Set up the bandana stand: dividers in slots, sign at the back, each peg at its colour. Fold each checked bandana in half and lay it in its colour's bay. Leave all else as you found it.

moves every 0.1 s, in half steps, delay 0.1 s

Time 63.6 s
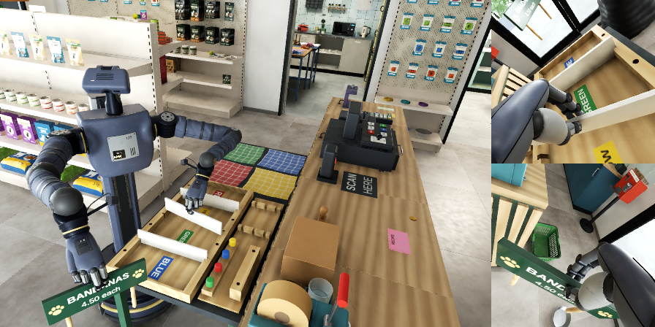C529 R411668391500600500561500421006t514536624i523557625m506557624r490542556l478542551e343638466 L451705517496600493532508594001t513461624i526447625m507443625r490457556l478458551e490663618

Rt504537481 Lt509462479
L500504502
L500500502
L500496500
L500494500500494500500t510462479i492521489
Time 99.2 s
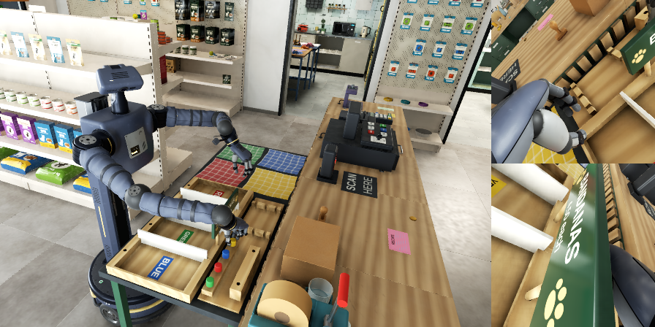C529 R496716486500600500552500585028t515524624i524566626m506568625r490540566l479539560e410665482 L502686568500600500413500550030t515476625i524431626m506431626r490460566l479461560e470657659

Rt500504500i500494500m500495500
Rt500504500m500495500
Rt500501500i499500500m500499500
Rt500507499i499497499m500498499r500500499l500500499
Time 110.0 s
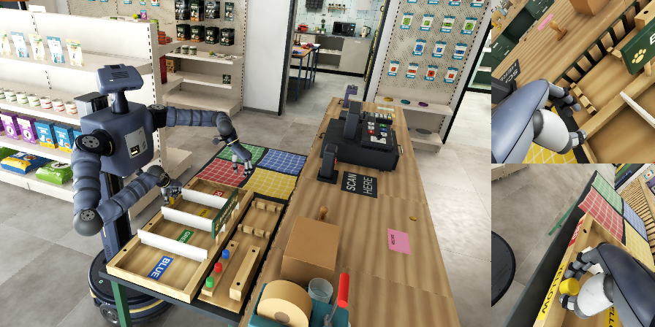C529 R422716550502600499536500593027t515523624i523563625m507567625r490543556l478542551e373678460 L502686568500600500413500550030t515476625i524431626m506431626r490460566l479461560e470657659

Rr500498506l501498505
Rt500501500r500499503l500499503
Rr500500502l501498503
Rr500500502l501499503
hold
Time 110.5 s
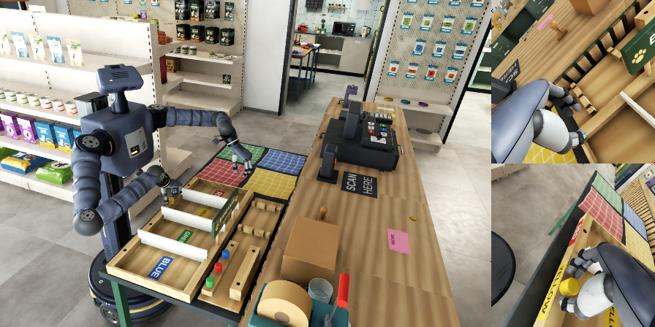C529 R422716550502600499536500593036t515521624i523572625m507572625r490540563l479539557e373678460 L502686568500600500413500550030t515476625i524431626m506431626r490460566l479461560e470657659

Rr500500502l500500502
Rr500500502
Rt500497500i500503500m500503500
R500494500
R500486500t500498500
R500476500
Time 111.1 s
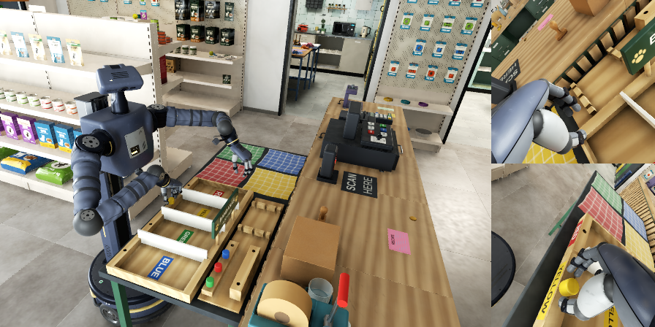C529 R422715550502600499536500593041t515519624i523574625m507575625r490540566l479539559e373678460 L502686568500600500413500550030t515476625i524431626m506431626r490460566l479461560e470657659

R500466498
R502460490500502500500
R506458477500504502500
R512464458500506502500
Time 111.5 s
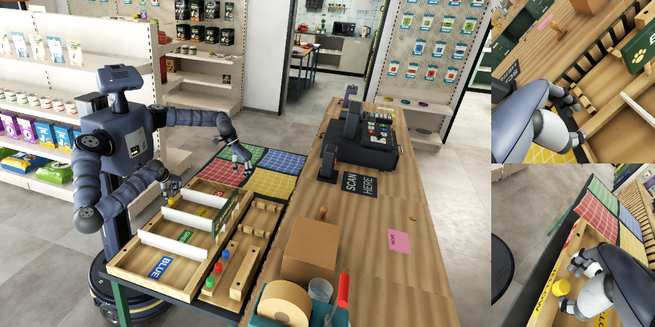C529 R422708548502600499537500593041t515519624i523575625m507575625r490540566l479539559e375675459 L502686568500600500413500550030t515476625i524431626m506431626r490460566l479461560e470657659

R518470441500508500500
R519478426502510500500
R523482419502512500500
R524484415500512500500
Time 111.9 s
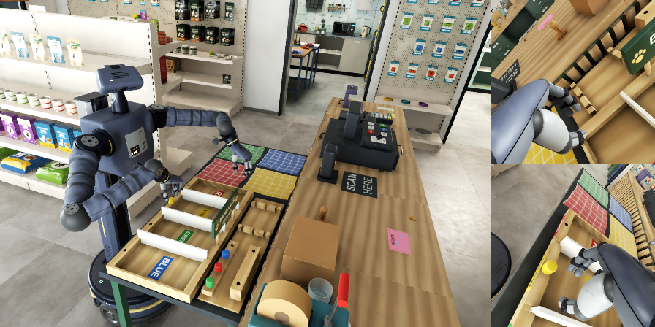C529 R426702535501600500543500590041t515519624i523575625m507575625r490540566l479539559e367669455 L502686568500600500413500550030t515476625i524431626m506431626r490460566l479461560e470657659

R524484415500512502500e456472486
R524484415500512502500
R526484416500512500500
R524484415500512500500
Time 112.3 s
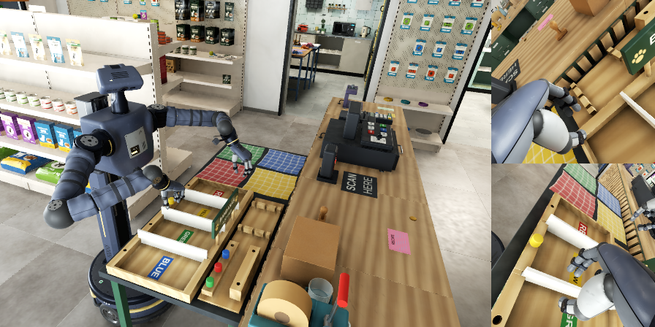C529 R431698517501600500551500586041t515519624i523575625m507575625r490540566l479539559e358664452 L502686568500600500413500550030t515476625i524431626m506431626r490460566l479461560e470657659

R524484415500512502500
R524484415500512502500
R526484416498512500500
R529488419498512500500
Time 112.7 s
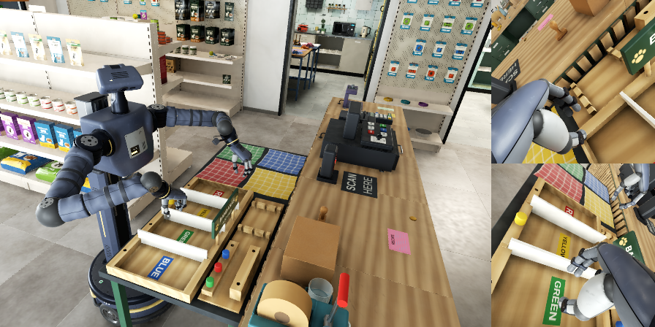C529 R437695499500600500559500581041t515519624i523575625m507575625r490540566l479539559e353661451 L502686568500600500413500550030t515476625i524431626m506431626r490460566l479461560e470657659

R533490421500514500500
R539494423500514500500
R547498425500516500500
R552504428498516500500e532500503
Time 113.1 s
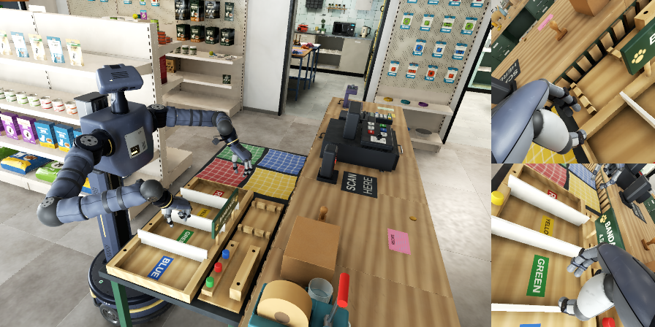C529 R444693482500600500566500575041t515519624i523575625m507575625r490540566l479539559e354661451 L502686568500600500413500550030t515476625i524431626m506431626r490460566l479461560e470657659

R553506430498516500500e536498504
R555506431498516500500e542498506
R555506433500516500500
R560506438500516500500
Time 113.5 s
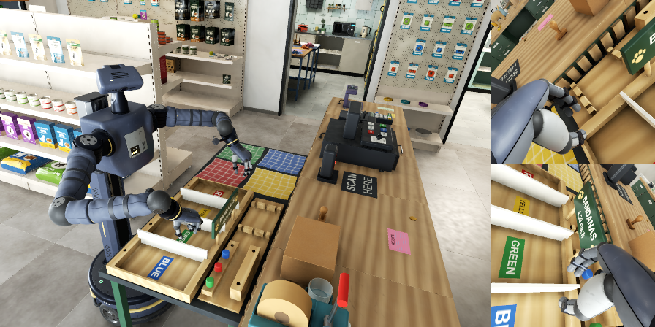C529 R456694467500600500575500566041t515519624i523575625m507575625r490540566l479539559e362661452 L502686568500600500413500550030t515476625i524431626m506431626r490460566l479461560e470657659

R564508447498514500500
R571510461498512500500
R576512475498510500500
R578516494498508500500
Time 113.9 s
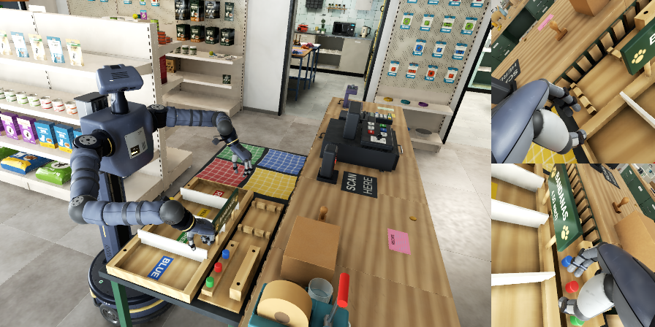C529 R470696457499600501581500559041t515519624i523575625m507575625r490540566l479539559e375661456 L502686568500600500413500550030t515476625i524431626m506431626r490460566l479461560e470657659

R573520511498506500500
R561522529
R548524542499502498500
R536526548e521508515
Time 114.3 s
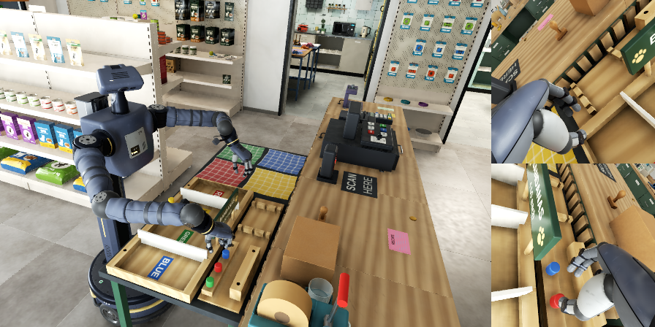C529 R484700460499600500583501556041t515519624i523575625m507575625r490540566l479539559e390661463 L502686568500600500413500550030t515476625i524431626m506431626r490460566l479461560e470657659

R526528547
R517530539
R510534527
R505534514
